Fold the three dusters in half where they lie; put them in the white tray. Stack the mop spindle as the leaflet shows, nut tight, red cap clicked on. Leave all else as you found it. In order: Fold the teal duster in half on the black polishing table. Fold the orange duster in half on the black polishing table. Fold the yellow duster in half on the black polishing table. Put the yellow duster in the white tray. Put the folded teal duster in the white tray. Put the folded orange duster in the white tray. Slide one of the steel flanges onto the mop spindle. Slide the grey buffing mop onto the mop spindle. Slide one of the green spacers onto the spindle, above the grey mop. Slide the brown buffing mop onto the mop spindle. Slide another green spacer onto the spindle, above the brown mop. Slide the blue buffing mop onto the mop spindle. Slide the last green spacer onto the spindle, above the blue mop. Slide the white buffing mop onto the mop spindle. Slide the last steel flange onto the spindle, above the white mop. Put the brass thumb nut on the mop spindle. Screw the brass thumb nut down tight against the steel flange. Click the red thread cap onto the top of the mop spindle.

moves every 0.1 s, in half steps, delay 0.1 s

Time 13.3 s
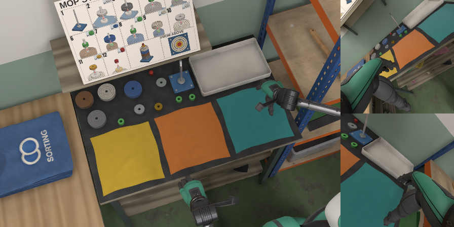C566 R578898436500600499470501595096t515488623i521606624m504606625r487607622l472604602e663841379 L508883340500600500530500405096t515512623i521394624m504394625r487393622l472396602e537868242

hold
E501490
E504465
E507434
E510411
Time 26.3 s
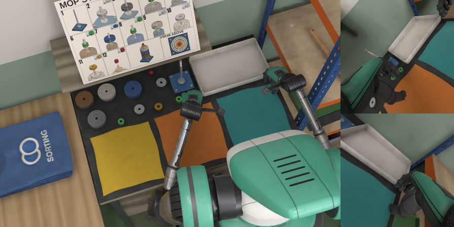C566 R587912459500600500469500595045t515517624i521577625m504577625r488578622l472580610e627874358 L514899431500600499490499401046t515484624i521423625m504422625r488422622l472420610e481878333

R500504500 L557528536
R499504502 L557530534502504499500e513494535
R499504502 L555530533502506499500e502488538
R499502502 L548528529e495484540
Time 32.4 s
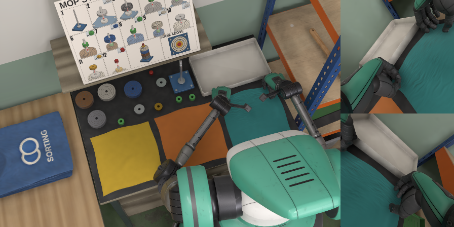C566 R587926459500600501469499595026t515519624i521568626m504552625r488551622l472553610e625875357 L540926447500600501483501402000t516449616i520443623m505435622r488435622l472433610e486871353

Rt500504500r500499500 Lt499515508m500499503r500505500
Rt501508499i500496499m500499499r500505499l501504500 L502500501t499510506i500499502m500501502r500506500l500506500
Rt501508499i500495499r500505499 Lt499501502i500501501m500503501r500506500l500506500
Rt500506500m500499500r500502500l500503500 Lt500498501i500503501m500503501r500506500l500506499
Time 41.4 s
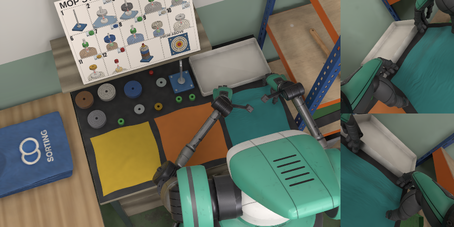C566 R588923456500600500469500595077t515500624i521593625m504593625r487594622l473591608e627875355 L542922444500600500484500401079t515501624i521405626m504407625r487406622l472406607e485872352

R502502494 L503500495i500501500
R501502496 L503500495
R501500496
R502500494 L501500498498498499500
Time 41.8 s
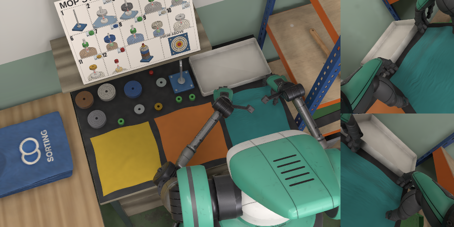C566 R588923455500600500470500595078t515500624i521593625m504593625r487594622l473592608e627876354 L542922443500600501485501401078t515500624i521407625m504407625r487406622l472405607e485872351

L501500496
R501502496
L501500498
L500500500
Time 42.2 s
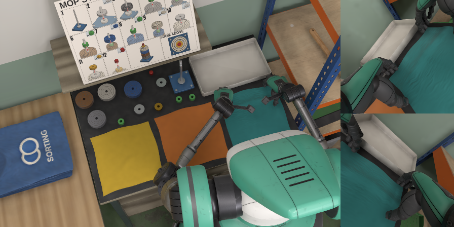C566 R589924454500600500469500595078t515500624i521593625m504593625r487594622l473592608e628876353 L542923443500600500486500401078t515500624i521407625m504407625r487406622l472405607e486873351

hold
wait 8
R500500500 L500502500
R500504500 L500504500
R500506500 L500506500
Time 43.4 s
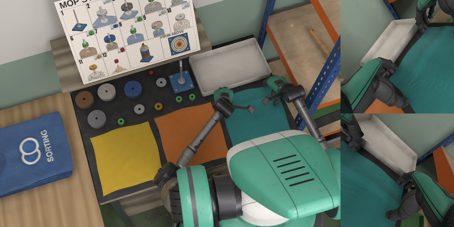C566 R589924454500600500470500595078t515500624i521593625m504593625r487594622l473592608e628876353 L543923443500600500486500401078t515500624i521407625m504407625r487406622l472405607e486873351

R500508500 L500508500
R498508499 L501508498
R498506499 L501506498
R500506500 L500506500
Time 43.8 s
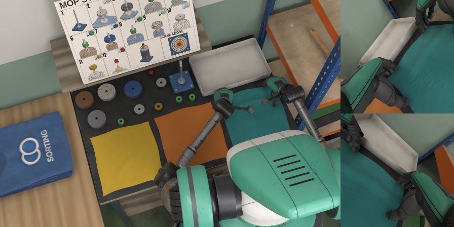C566 R588926454500600500469500595078t515500624i521593625m504593625r487594622l473592608e627876353 L543925443500600500486500401078t515500624i521407625m504407625r487406622l472405607e486873351

R500508500 L500506500
R500508500 L500508500
R501508498 L500510500m500499501
R500510500
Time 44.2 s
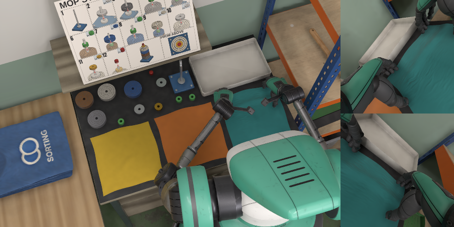C566 R588926454500600501470499595078t515500624i521593625m504593625r487594622l473592608e627876353 L543925443500600501486501401077t515500624i521407626m504408625r487406622l472405607e486873350

Lm500498501
Rm501501500 L500510500498500501500t501500500
Rt500501500
Lm501497501
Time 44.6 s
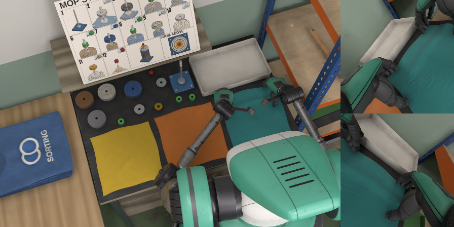C566 R588926455500600501470499595078t515500624i521593625m504593625r487594622l473592608e627876353 L543925443500600501486501401077t515500624i521407626m504408625r487406622l472405607e487873350

Rm501501501
R501508498
Li500499499m500496501
Rm501501501
Lt501499501i500499500
hold
Rt500507500i500494500m500495500r500495500l500494501 Lt500493500i500509500m500505500r500505500l500505502
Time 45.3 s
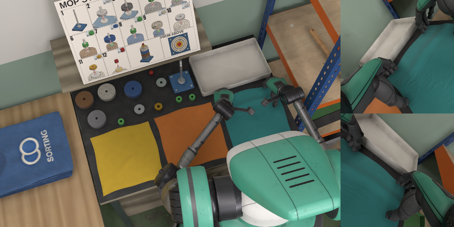C566 R589926454500600501470499595078t515500624i521593625m504593625r487594622l473592608e627876353 L543925443500600501486501401078t515500625i521406625m504408625r487406622l472405607e487873350

R500510500t500512500i500489500m500489500r500489500l500494501 Lt500490499i500513500m500511500r500511500l501510502
Rt500513500i500488500m500488500r500488500l500497500 L500508500t500490500i500512500m500512500r500512500l501511502
Rt500508501i500498500m500498500r500497500 Lt500489500i500506500m500500501r500505500l500505500
Rt501524498i500492499m500493499r500498500l499501498 L499510496t500495500r500504500l500503500
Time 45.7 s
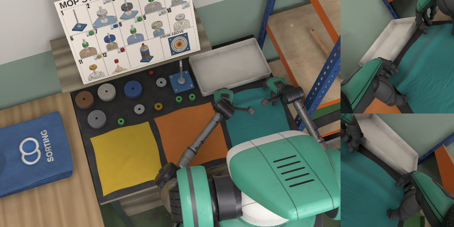C566 R588926455500600501470499595065t515505624i521582625m504590625r488583622l474583611e627876353 L543925443500600501486501401061t515492624i521419625m504412625r487417622l473417609e487873351

Rt503538494i500484498m501489499 Li500502500m500497500
R502508501t504542491i500482498m501487499r500498500l499500498 Lt500496500
R501508504499500502500t504536489i500483496m500487498r500493500l499495499 Lt501487499i500507500m501505500r500502500l500501500
Rt501512496i500488498m500487499r500488500l500489500 Lt502473495i499515498m501510499
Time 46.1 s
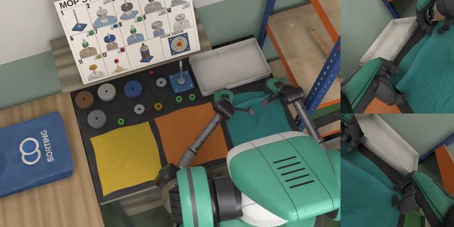C566 R588926455500600501469499595010t518546617i521566623m504577624r488580622l472582609e627876353 L543925443500600501486501401058t514488624i521421625m504410625r488420622l473418609e487873350

Rt499495503i500494499m500491500r500487500l500487500 L498510499t504460490i499521496m501513499r500502500l500502500
R503508497t498488506i500500501r500490500l500490500 Lt503471491i499519496m500514499r500505500l500505500
Rt498488505i500501501r500493500l500493500 Lt501491498i500509498m500514499r500509500l500509500
Rt499491504i500502502m500497501 Lt499507504i500501501m500511500r500510500l500510500
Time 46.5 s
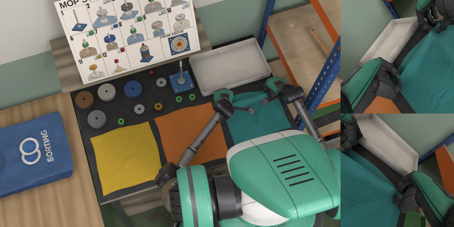C566 R588926455499600501469499595013t516538621i521562623m505572624r487566622l472568609e627876353 L543925443500600501485501401009t518454617i520440622m504420624r488426622l473424609e487873351

Rt499484503i500509502m499499501r500506500l500506500 L499510496t498511505i501500501r500508500l500508500
Rt499481502i500516501m499505501r500510500l500513500 Lt498511504i501499501r500506500l500505500
R500500500500500500500t499478502i500521501m499509501r500511500l501512500 L500500500500500500500i500498501l500503500
Rt500479501i500519500m500509501r500509500l501508500 Li500499501
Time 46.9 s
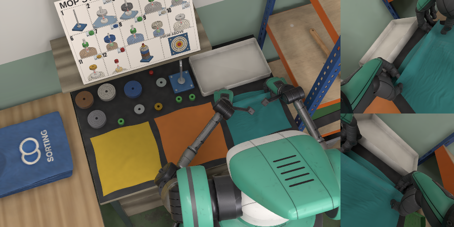C566 R588926455499600501469498595038t515523624i521576625m504576625r487574622l472578609e627876353 L543925443500600502485502401019t515466622i521439623m504424625r488435622l473432609e487873350

Rt500482501i500511500l500504500 Lm500504500
Rt500487500i500498500m500501500 Li500501500m500502500r500501500l500501500
Ri500494501m500498500 Lt500499500m500502500
R501504498i500494500 Lt500501501l500501500
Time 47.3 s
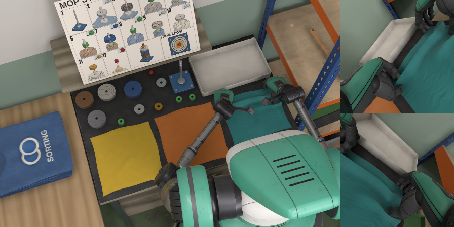C566 R588926455499600501469498595058t515508624i521582625m504581626r487579622l472582609e627876353 L543925443500600502485502401018t515467622i521439624m504427625r488436622l472434610e487873350

Rt500497500 Lt500503501i500499500r500501500
Rt500499500 Li500499501l500501500
Rt500501500 Lt500503501
Rt500502500m500499499 L500502500t500503501i500499501m500501501
R501506498t500503500 L500504500t500503501r500501500l500501500
Rt500504500 L500506500
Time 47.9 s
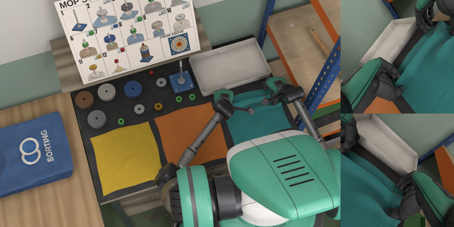C566 R588926455499600501469499595055t515508624i521579625m504579625r487579622l472582609e627876353 L543925444500600502485502401021t515470624i521438625m504428625r488437622l472435610e487873351

Rt500505500 Lm500501500r500501500l500501500
Rt500505500
R500508500t500506500 L501508498
Rt500507500
Rt500508500
R501506502t501509500
Rt501509500
Rt501510500
R499506502t500511500
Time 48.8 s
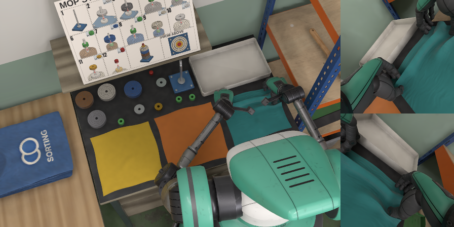C566 R588926455500600501469499595053t515511625i521579625m504579625r487579622l472582609e627876353 L543925443500600502485502401021t515470624i521438625m504428625r488438622l472436609e487873351

hold
Rt500512499 Lt501495499i500503499m500503500
Lt502483495i500509497m500506499
Rt501513499 L500510500t503471488i499516494m500510497
Lt503472487i499515494m500512497r500501500l500501500
Li499514494r500502500l500502500
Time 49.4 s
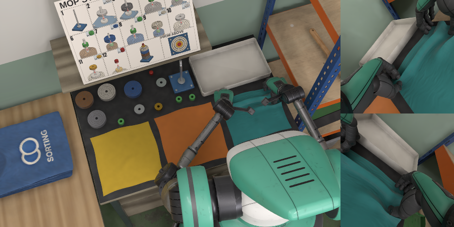C566 R588926455500600501469499595050t515513624i521579625m504579625r487579622l472582609e627876353 L543926444500600502485502401004t516457620i520444623m504433623r488438622l472436609e487873351

Rt501511499 Lt503478488i500515494m500508498r500503500l500503500
Lt504477488i500516494m500508498r500503500l500503500
Li499517494
Lt503477488m501506498r500502500l500502500
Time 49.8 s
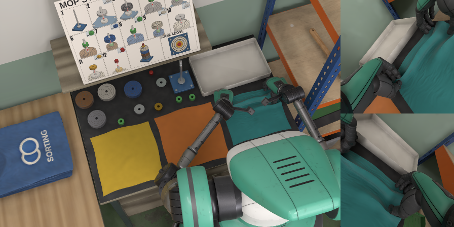C566 R588926455500600501469499595048t515516624i521579625m504579625r487579622l472582609e627876353 L543925443500600502485502401000t516456620i521444624m504438623r488442622l472440609e487873350

Lt504476487i499518492m501506498r500502500l500502500
Lt505475487i500519492m501507498r500502500l500502500
Ll500502500
Lt503474486r500501500
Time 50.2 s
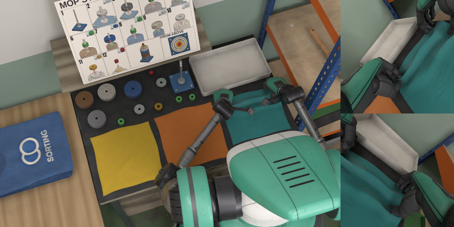C566 R588926455500600501469499595048t514516624i521579625m504579625r487579622l472582609e627876353 L542925444500600502486502401000t518456621i525445624m504441623r488444622l472442609e487873351

Rt502507500 Lm500505498r500502500l500502500
hold
Li494519492m500506498
R499506502
Rt502506499 Lt502473486l501501500
L502508499t502472485i495520491r500501500
Rt502505499 Lm500506498
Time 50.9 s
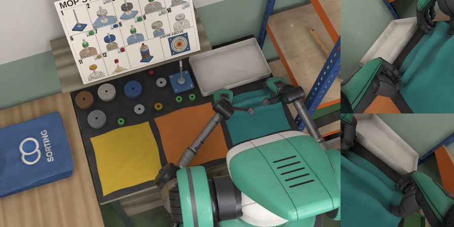C566 R588926455500600501469499595047t515516624i521579625m504579625r487579622l472582609e627876353 L543925444500600502486502401000t517456622i524445625m504442623r488446622l472444610e487873351

Rt501504500 Ll500501500
L500508500t503472484r500501500
Li496521490
R499508502t501503500
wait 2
R499506502
Rt501503500
Rt501502500
R499508502
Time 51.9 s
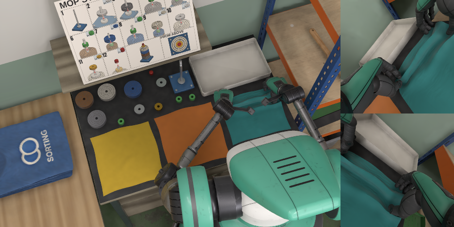C566 R588926455500600501469499595049t515515624i521579625m504579625r487579622l472582609e627876353 L543925443500600502485502401000t517456622i523445625m503443623r488448622l472446610e487873351

hold
hold
Rt501502500
R500506500
hold
hold
R499508502t501501500
L500506500
R500508500
L500508500
Lt503471484
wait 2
Li496522490m501506498
Ll500501500
hold
Lr500501500
Rt501500500 Li497523490
Rt501500501m500500501
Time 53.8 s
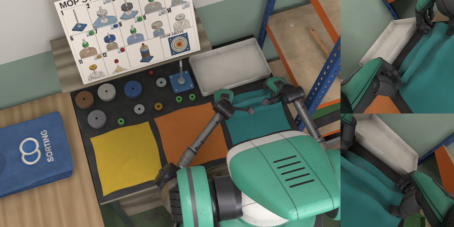C566 R588926455500600501469499595049t515515624i521579625m504579625r487579622l472582609e627876353 L543925443500600502485502401000t516456622i522445626m504443623r488448622l472447609e487873350

Lt504470484m501506498
L498508499
Lm501506497r500501500l500501500
R500508500 Lt504469483i497524489m501507497
hold
Rt501500500
hold
L500508500
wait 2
Rt501500499
L498506499
hold
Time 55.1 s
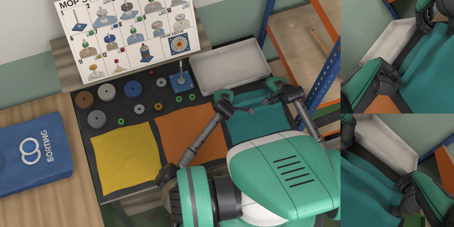C566 R588926455500600501469499595049t515514624i521579625m504579626r487579622l472582609e627876353 L543925443500600502485502401000t516456623i522444626m504443624r488450622l472448609e487873350

Rt501500500m500501500 L500508500
hold
R500508500
Rt501500501
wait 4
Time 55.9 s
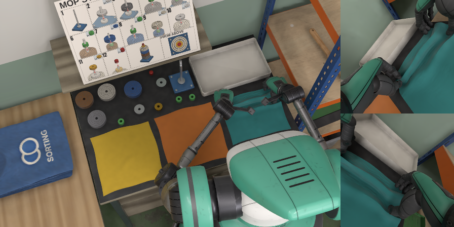C566 R588926455500600501469499595049t515515624i521579625m504580625r487579622l472582609e627876354 L543925443500600502485502401000t516456623i522444626m504443624r488450622l472448609e487873350

hold
R501508498
hold
hold
Rt501500500
R500506500
hold
hold
hold
R500508500
hold
hold
R501506498
hold
hold
R500506500
hold
hold
R500508500
Rt500500501
R500506500
hold
Rt500499500
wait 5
Rt500499499
hold
hold
hold
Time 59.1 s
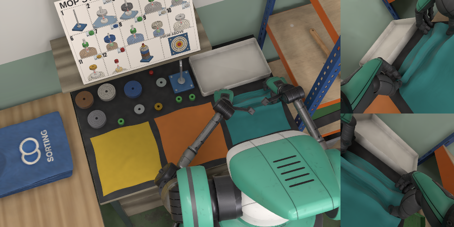C566 R588926455500600501469498595050t515514624i521579625m504580625r487579622l472582609e627876353 L543925443500600502485502401000t516456623i522444626m504443624r488450622l472448609e487873350

hold
R500508500
Rt500500501
hold
R501506498
hold
hold
Rt501500500
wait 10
Rm500499499
hold
Rt502499501
Rm500501500
hold
hold
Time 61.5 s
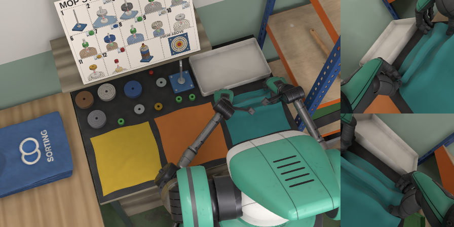C566 R588926455500600501469499595050t515514625i521579625m504580626r487580622l472582609e627876353 L543925443500600502485502401000t516456623i522444626m504443624r488450622l472448609e487873350

Rm500500501
R500506500
hold
Rt501498499
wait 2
R500506500t501499500
hold
R501506498
R501508498
hold
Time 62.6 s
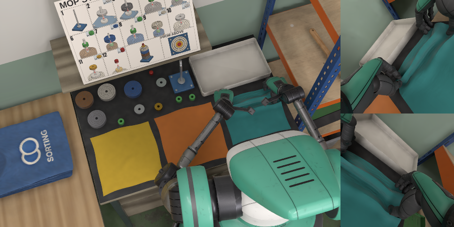C566 R588926455500600501469499595050t515514624i521579625m504579625r487579622l472582609e627876353 L543925443500600502485502401000t516456623i522444626m504443624r488450622l472448609e487873350

hold
Rt501499501m500500499
R500506500
hold
hold
R501508498
Rm500500501
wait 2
R500508500498500499500
R500506500496500499500t500499500
R500506500494500498500
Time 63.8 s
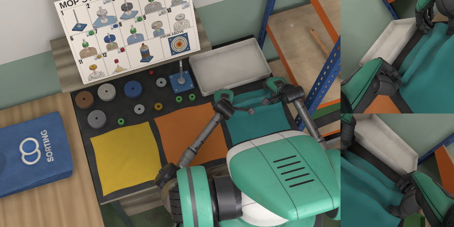C566 R588926455500600500469500595050t515514625i521579625m504579625r487579622l472582609e627876354 L543925443500600502485502401000t516456623i522444626m504443624r488450622l472448609e487873350

hold
R500506500496500499500
hold
Rt500501500
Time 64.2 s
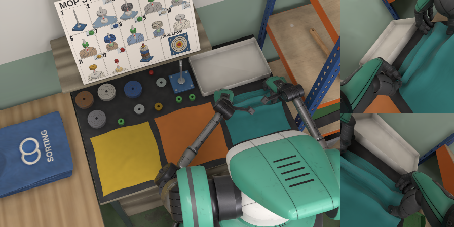C566 R588926455501600498469502595050t515514625i521579625m504579625r487580622l472582609e626875355 L543925443500600502485502401000t516456623i522444626m504443624r488450622l472448609e487873350

R501506498
hold
Ri500501500
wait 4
Ri500501501
hold
hold
R499502502500500500500i501501500
hold
Rm501499500
hold
R499500502500500500500
hold
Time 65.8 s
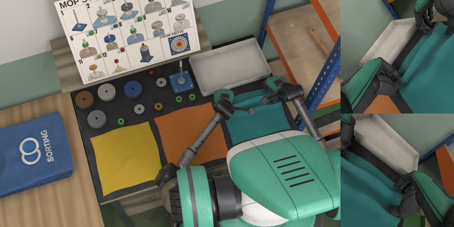C566 R588926455501600499469501595049t515514625i522580626m505579625r487580622l472582609e627876355 L543925443500600502485502401000t516456623i522444626m504443624r488450622l472448609e487873350

hold
Rm499501500
Rt500497500i499503500m499504500r500503500l500503500
Rt500496500i499504500m499505500r500504500l500504500
Ri499504500m500504500
Ri500501500
hold
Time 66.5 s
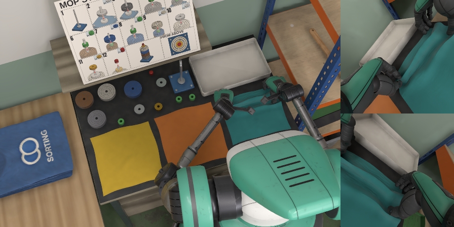C566 R588926455501600499469501595057t515511625i521583626m504583625r487583622l472586609e626876355 L543925443500600502485502401000t516456623i522444626m504443624r488450622l472448609e487873350

Rm500499500
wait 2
R500502500498500499500t500503500i500497500m500497500r500497500l500496500
R500504500t500505500i500496500m500495500r500495500l500495500
R500506500i500496500m500495500r500495500l500495500
R500508500t500504500i500495500m500495500r500495500l500495500
Rt500504500m500495500r500495500l500495500
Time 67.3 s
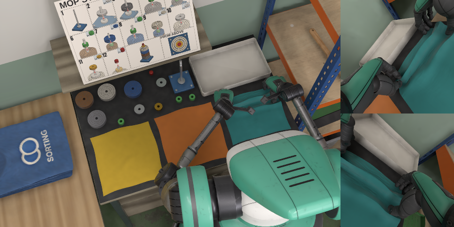C566 R588926456501600499469501595050t515515625i521581626m504580625r487578622l472580609e626875355 L543925443500600502485502401000t516456623i522444626m504443624r488450622l472448609e487873350

Rt500504500i500495500m500495500r500495500l500495500
Rt500504500i500494500m500495500r500494500l500495500
Rt500505500m500494500r500494500l500495500
Ri500494500m500494500r500494500l500495500
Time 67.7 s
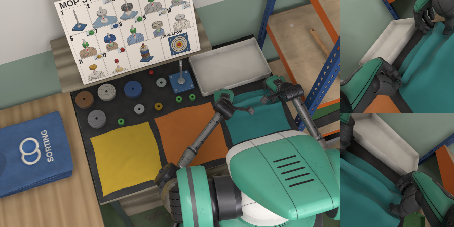C566 R588926456501600499469501595042t516520625i521578626m504576626r487571622l472573609e626875355 L543925443500600502485502401000t516456623i522444626m504443624r488450622l472448609e487873350

R503510497t499505500i500493500m500494500r500494500l500495500
Rt499505499i500493499m500494499r500494500l500495500
Rt500505499i500495499m500494499r500494500l500495500
R503508495t500505500i500497499m500494499r500494500l501495500
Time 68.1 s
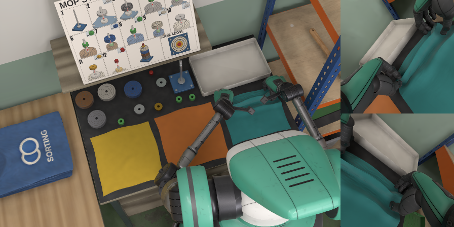C566 R588926456500600500469501595032t515526624i521575626m504571626r487564622l472567609e626875355 L543925443500600502485502401000t516456623i522444626m504443624r488450622l472448609e487873350

Rm500495500r500494500l501494500
R501508496496500499500t500503500i500499499m500496500r500494500l500495500
Rt500504500i500499500m500495500r500494500l500495500
Rt500505500i501500500m500495500r500494500l500495500
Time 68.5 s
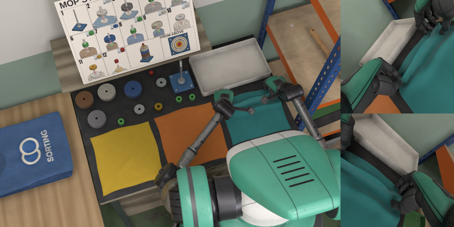C566 R588926456501600499469501595027t515529624i521577625m504565625r487556622l472560609e626875355 L543925443500600502485502401000t516456623i522444626m504443624r488450622l472448609e487873350

Rt500505500m500495500r500494499l500495500
R502510499t500505500m500495500r500494499l500495500
Rt500506500m500495500l500495500
R501508498t500502499m500494500l500495500
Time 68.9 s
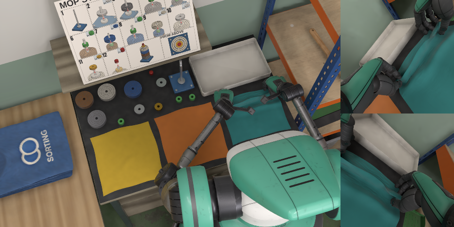C566 R588926456501600499469502595022t515532625i521578625m504560626r487548621l472553609e626875355 L543925443500600502485502401000t516456623i522444626m504443624r488450622l472448609e487873350

Rt500505499i500499500m500498499r500504501l500499500
Rt501519494i499491499m500495497r500515500l501513500
Rt503530487i499484497m501492496
Rt505533481i499479495m501490495
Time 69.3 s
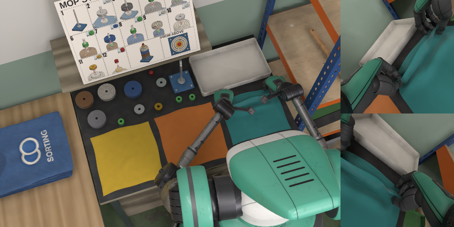C566 R588926456501600499469502595006t516545622i521575625m504557624r487557621l472558610e626875355 L543925443500600502485502401000t516456623i522444626m504443624r488450622l472448609e487873350

R502506499t503523486r500502500l500502500
Rt501518490m500490496
R502506501
R502508501i500486496m501490496r500499500
Rt501517490m501490496r500498500l500499500
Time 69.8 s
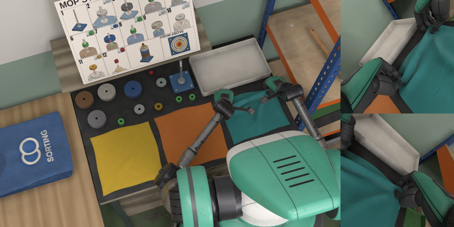C566 R588926455501600498469502595000t519556618i521569624m504556625r487560621l472563610e626875355 L543925443500600502485502401000t516456623i522444626m504443624r488450622l472448609e487873350

hold
R502506501t501517489i499485496l500499500
Rm501489495
R502508501l500499500
Rt501518489r500499500
hold
R502506501i500484496
hold
hold
R502508501i499484495l500499500
Rt501519488
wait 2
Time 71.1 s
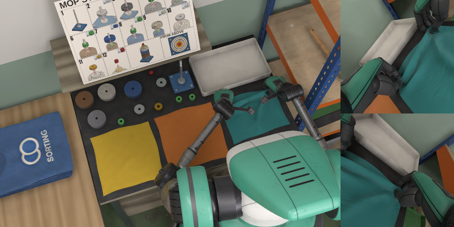C566 R588926455501600498469502595000t518556618i521569625m503554625r487559621l472560610e626875355 L543925443500600502485502401000t516456623i522444626m504443624r488450622l472448609e487873350

hold
R502498499 L498500499498500501500
R505490497 L499492498496500501500
R505480497502502501500 L501482498
R503474495m502490495r500499500 L502474494
R503472490503500503500 L500472492
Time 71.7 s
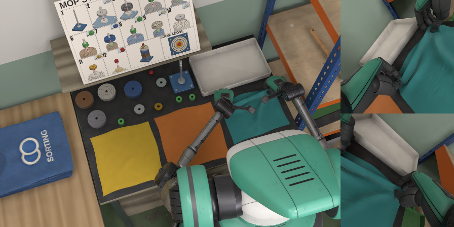C566 R589923455501600499470501595000t519556618i521569625m503554625r487559621l472560610e628876354 L543922443500600500485500401000t516456623i522444627m504443624r488450622l472448609e486873351

R503472490 L501472490
R503474488504500501500 L501474490
R505472489504500501500 L503474488502500501500
R506474487504500501500 L503474488504500499500
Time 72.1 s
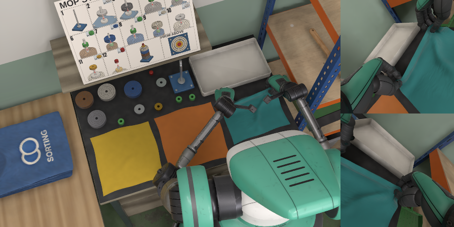C566 R589918453499600502470498595000t519556618i521569625m504554625r487558621l472560610e630876351 L543917441500600500486500401000t516456623i522444627m504443624r488450622l472448609e485873350

R504476486506500502500 L504476486504500499500
R504478485506500502500 L502480484504500499500
R504482485504500501500 L502482486506500500500
R504484486504500501500 L503484488508500500500
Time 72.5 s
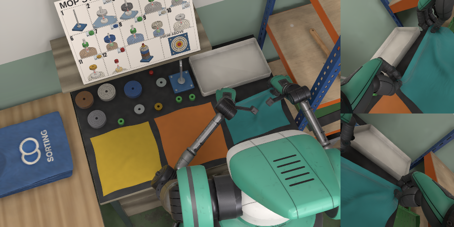C566 R590912450498600506469494595000t519556618i521569625m504554625r487558621l472560610e632876347 L544912438501600504486504401000t516456623i522444627m504443624r488450622l472448609e483874347

R503488488504500501500 L503486488506500500500
R502492494
hold
hold
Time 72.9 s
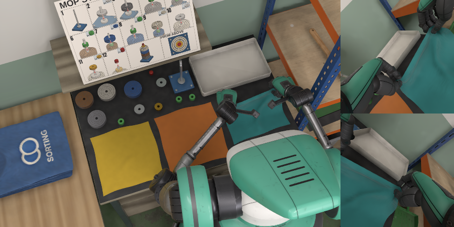C566 R590910448498600508469492595000t519556618i521569625m504554625r487558621l472560610e633876345 L544910436501600508486508401000t516456623i522444627m504443624r488450622l472448609e482874346

hold
hold
R498504508496500499500 L498502508498500499500
R495508517494500498500 L495506517494500500500
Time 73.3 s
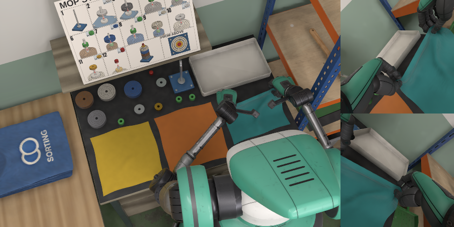C566 R590910448498600507469492595000t519556618i521569625m504554625r487558621l472560610e633876346 L544910436501600508486508401000t516456623i522444627m504443624r488450622l472448609e483874346

R494514523492500498500 L494514523492500500500
R493518525492500498500 L496520524492500500500
R493522519494500498500 L495524519494500500500
R495526511496500499500 L497526512496500501500
